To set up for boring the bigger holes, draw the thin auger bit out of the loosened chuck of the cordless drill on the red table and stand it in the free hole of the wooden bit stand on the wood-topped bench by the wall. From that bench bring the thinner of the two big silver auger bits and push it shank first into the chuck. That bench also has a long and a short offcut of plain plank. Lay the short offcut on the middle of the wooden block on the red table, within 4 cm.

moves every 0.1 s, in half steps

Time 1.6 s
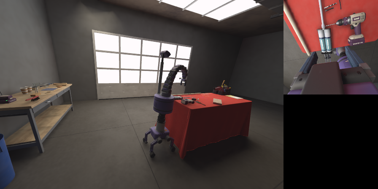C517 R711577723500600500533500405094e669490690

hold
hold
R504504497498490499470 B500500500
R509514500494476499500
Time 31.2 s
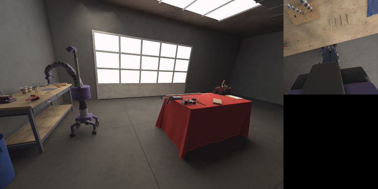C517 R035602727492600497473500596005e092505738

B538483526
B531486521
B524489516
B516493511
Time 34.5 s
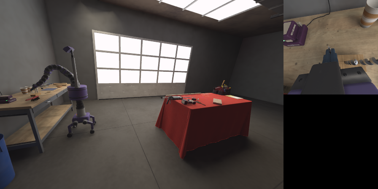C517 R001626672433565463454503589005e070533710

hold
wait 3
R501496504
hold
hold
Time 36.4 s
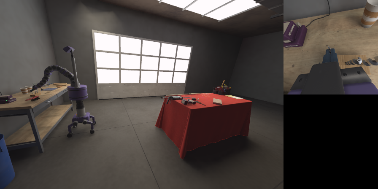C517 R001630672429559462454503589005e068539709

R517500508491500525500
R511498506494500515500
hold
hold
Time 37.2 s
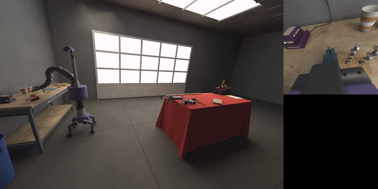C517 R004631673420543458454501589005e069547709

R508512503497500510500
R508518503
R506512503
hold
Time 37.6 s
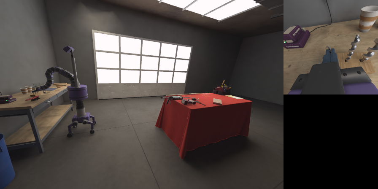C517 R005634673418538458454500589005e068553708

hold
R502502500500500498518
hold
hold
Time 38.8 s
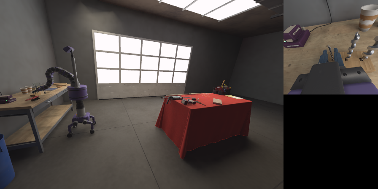C517 R006635674418539458454501589023e069553709

R547486528502500498500
R545484540503502494500
R520488551506506487500
R489490555509510481500
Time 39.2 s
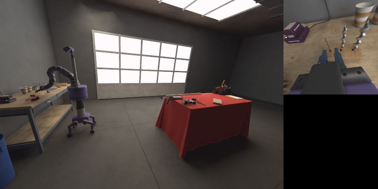C517 R014633682420545461456501590026e072547713

R476488545508508483500
R481488534506506487500
R491494519503504492500
R499498508503502496500
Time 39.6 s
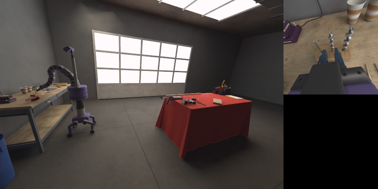C517 R010631689423554466460501592026e072540718

hold
hold
R494502499494502503500
R484504498489504505500
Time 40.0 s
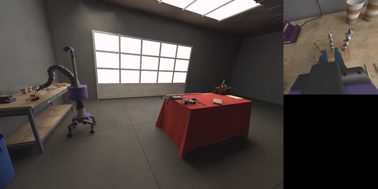C517 R010631689422553466461502592026e071541718

R476506497489504505500
R473502494491502505500
R471498490
R471496490
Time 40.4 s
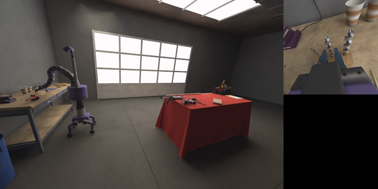C517 R003633688420549465463506593026e068545719

R485496494
hold
hold
hold
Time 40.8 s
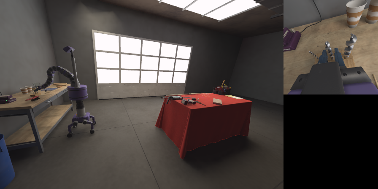C517 R001633687420549465463506593026e067545719

R502498500500502500474
hold
hold
hold
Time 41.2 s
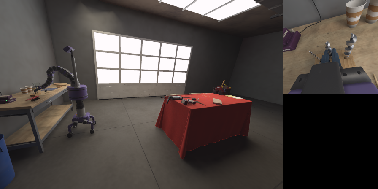C517 R001633687420549465463506593012e067545718

hold
hold
hold
hold
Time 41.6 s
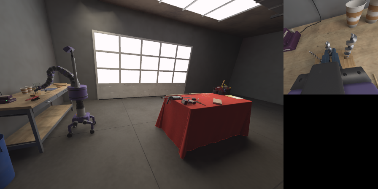C517 R001633687420549465463506593012e067545718

hold
hold
hold
hold
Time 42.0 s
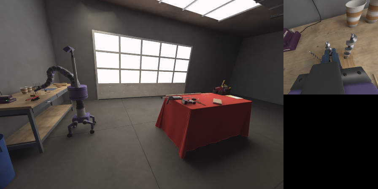C517 R001633687420549465463506593012e067545718

hold
hold
hold
hold
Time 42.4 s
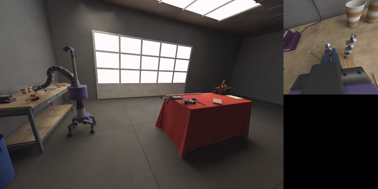C517 R001633687420549465463506593012e067545718

hold
R502482502
R502468502
R502458502
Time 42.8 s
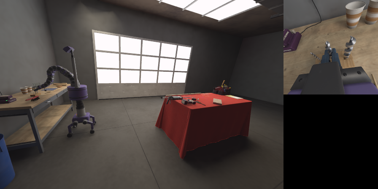C517 R001630687420549465463506593012e068543719

R504456503
R511454506
R523454509
R538444515
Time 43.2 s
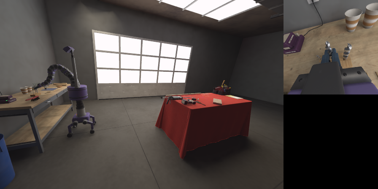C517 R004621688420549465464506593012e072534721

R549434523502498498500
R547450528522490487500
R534470531544484475500
R528482534553482469500
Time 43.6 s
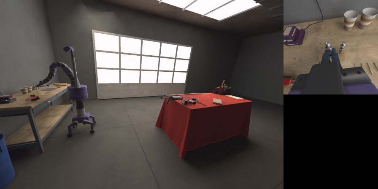C517 R013611694428562469457495590012e083518722

R530482536555480467500
R529480542557480467500
R528480544557482467500
R526478544557482467500
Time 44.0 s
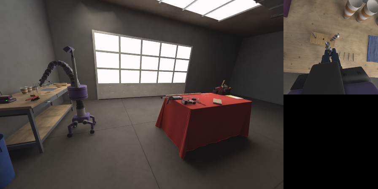C517 R020608702449586491440473575012e087507718

R526480544557480467500
R524480546555478467500
R522480545553474469500
R522484545545466468500
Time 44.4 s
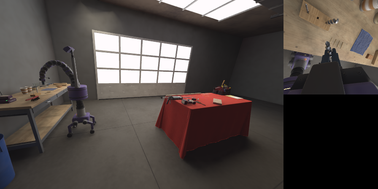C517 R025604712470593520421464550012e085504711

R522486547537458465500
R522490549533454462500
R518492549531454462500
R512492544529456465500
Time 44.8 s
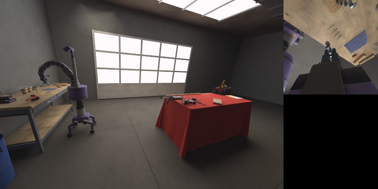C517 R029602722486592537403480512012e081505712

R511494540526460469500
R512494532521470477500
R507496521516480484500
R505496511509490491500
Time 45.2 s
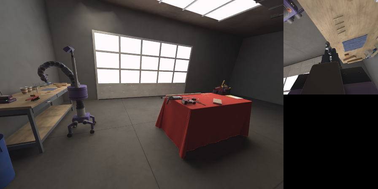C517 R031601728492587549401498487012e079507710

R501498504503496496500
R502496502
hold
hold
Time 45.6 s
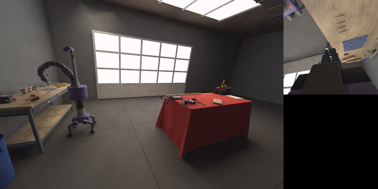C517 R031601729493586550401500485012e078508709

B499503503
B497508509
B495515515
B493521521
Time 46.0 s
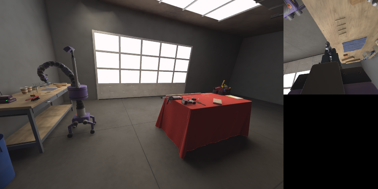C517 R033602724492587549401500483012e081508704

R506496491 B490527527
B488532534
B486536539
B484541544
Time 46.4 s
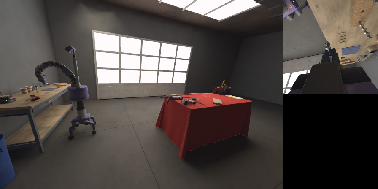C517 R046602698487587548404500473012e095508684

B483545549
B481550554
B479554558
B477557561
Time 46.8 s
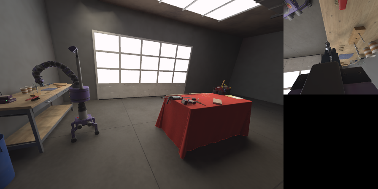C517 R070602662479587546409500458012e121508656

B475560564
B474562567
B474564569
B474565570
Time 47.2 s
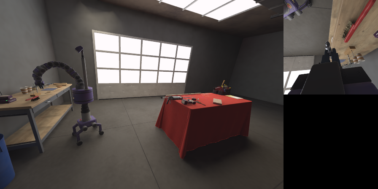C517 R109602622470586540420500441012e159508627

B472566572
B472566572
B472567572
B473566571
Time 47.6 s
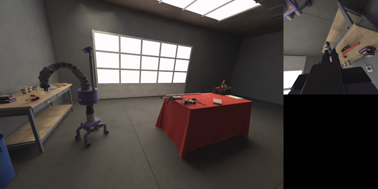C517 R158602589462586533435500424012e207508606

B474565570
B474563568
B474562567
B476559563
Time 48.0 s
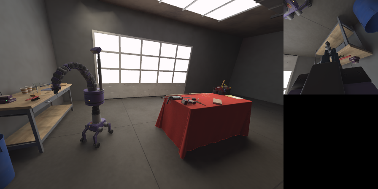C517 R212601569456586524452500412012e256508595

B478556560
B480552556
B481548552
B483544547
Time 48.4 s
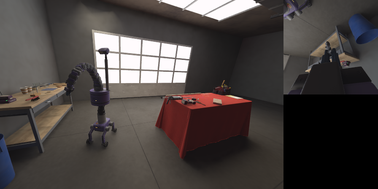C517 R259601560452586516468500405012e297508594

B484539543
B487534537
B489530531
B491524525
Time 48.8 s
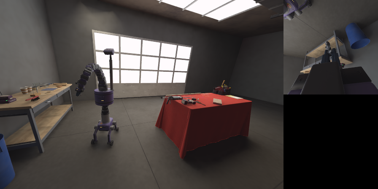C517 R290601560451586510479500402012e324508597

B493518520
B496512514
B498507507
B501503503
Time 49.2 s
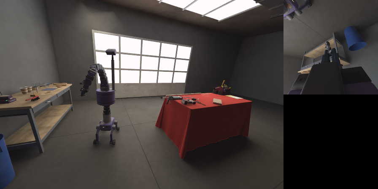C517 R302602560450586508484500401012e334508599

B505503506
B510507514
B515512522
B520516529
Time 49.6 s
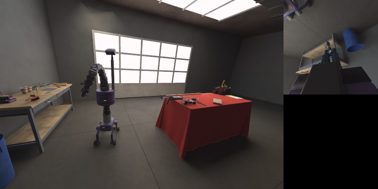C517 R309602555451587506488500401012e341508595

B524520537
B529523544
B533526550
B536529555
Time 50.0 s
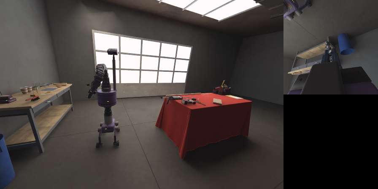C517 R339602542450587500501500400012e366508586

B540532561
B543534565
B546537570
B548540574
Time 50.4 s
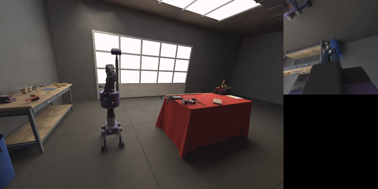C517 R386602529451587490521500402012e403508577

B550542577
B551544579
B552545581
B552545582
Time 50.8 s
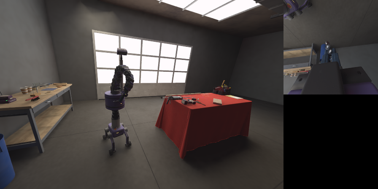C517 R445602526455587478544500410012e450508577

B553545583
B553545582
B552544581
B551543579
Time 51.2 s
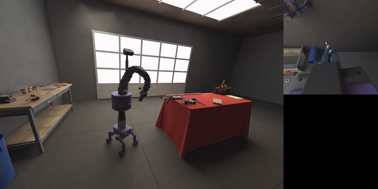C517 R506602538462586468565500424012e498508589

B550541576
B548540573
B544537569
B542535565
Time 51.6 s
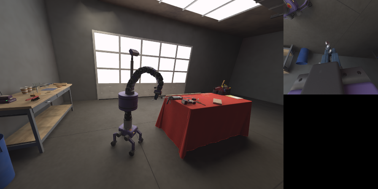C517 R556602562470586460580500440012e536508609

B539532560
B535528554
B532525549
B528522542
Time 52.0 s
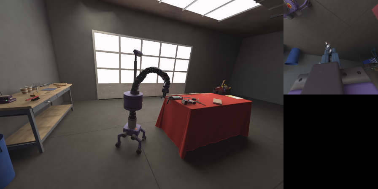C517 R589601587477586455589500455012e562508630

B523519535
B518515528
B514510520
B509506512
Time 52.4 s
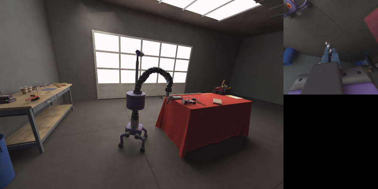C517 R605601603481586453593500463012e574508642

B504503506
hold
hold
hold
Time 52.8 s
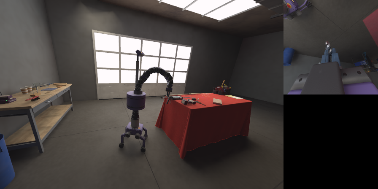C517 R607601604482587453593500464012e575508643

hold
hold
B502500501
B507499504
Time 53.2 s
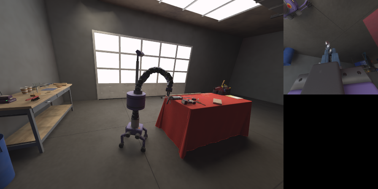C517 R607601604482586453593500464012e576508644

B515498509
B525497515
B533496520
B540496525
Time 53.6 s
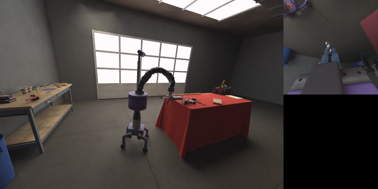C517 R619602607484586452595500468012e586508645

B547496529
B554495532
B559495535
B563495538
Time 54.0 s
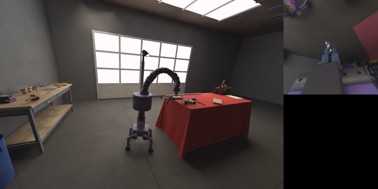C517 R646602614489586451597500477012e609508650

B566495540
B568495541
B570494542
B569494542
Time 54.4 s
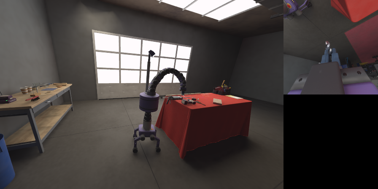C517 R680602629495587450599500490012e639508659

R496496500 B567495541
B565495539
B562495537
B557495535
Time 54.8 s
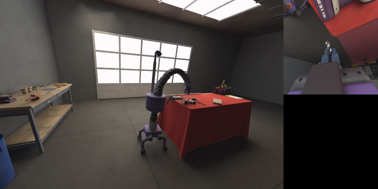C517 R710602646501587450600500502012e666508672

B551495531
B544496527
B537497523
B530497518
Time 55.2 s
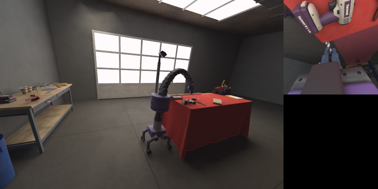C517 R730602661505587450599500510012e683508682

B522497513
B513498508
hold
hold
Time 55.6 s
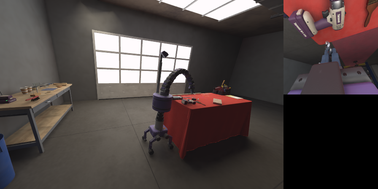C517 R736602666506587450599500513012e689508686

R498498502 B500500500
R500502514
R505508529
R507514547502500500500
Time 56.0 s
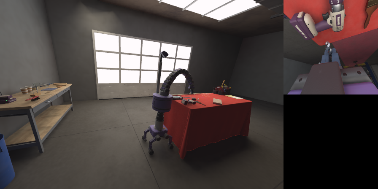C517 R737603669506586450599500513012e690509689

R510522566
R513528578502498498500
R512534586504498500500
R514530588
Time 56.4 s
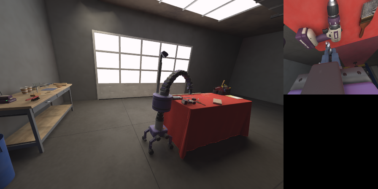C517 R740609686506587452599500514012e693516701

R514532588504500498500
R512534588
R514530588
R514532588504498500500
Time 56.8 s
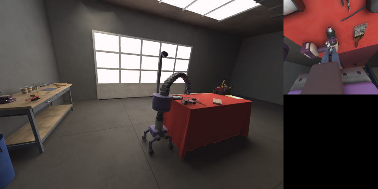C517 R743617706506588453599500514012e696526715

R514532586
R513530578504500498500
R510524568
R506518549502500500500
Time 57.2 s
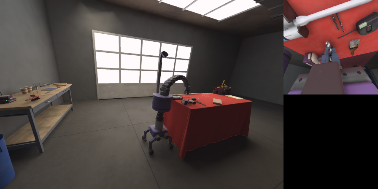C517 R746624724506589455599500514012e698538727

R506510533
R503506512
hold
hold
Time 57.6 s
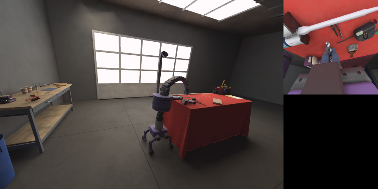C517 R747626729506589455599500514012e698542731

hold
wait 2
R500494496
hold
hold
